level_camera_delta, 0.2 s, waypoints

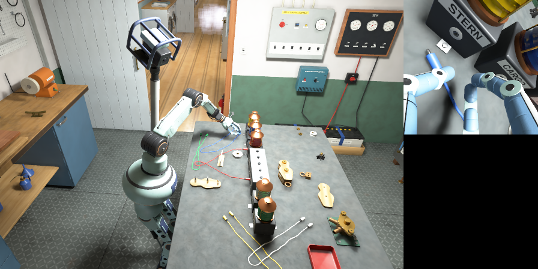R 287 1137 1694, 77 62 -13, 3 -24 -97, 18, tips 0 -32 146, 9 5 146, -8 5 147. Base. Camera 1196, 1 57 82, 100 -1 0

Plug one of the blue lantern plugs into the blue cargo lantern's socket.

R503500502499474500501t500500500i501500501m500500500 B500500500
